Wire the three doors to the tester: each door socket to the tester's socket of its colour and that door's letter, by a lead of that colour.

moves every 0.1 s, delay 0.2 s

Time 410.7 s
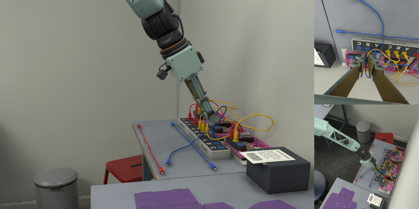C512 R541566504549587508484499599010e429408451

hold
hold
hold
hold
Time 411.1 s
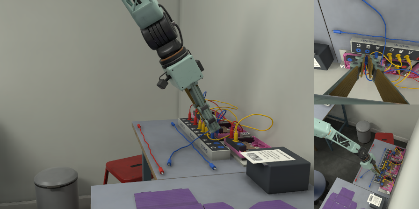C512 R541570505550586509482500598010e432411452

hold
hold
hold
R500504500
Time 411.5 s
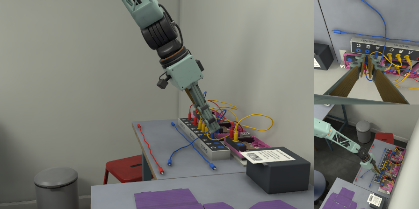C512 R541570504550586509482500598010e432411452

R500509500
R500514500
R500515500
R500513500
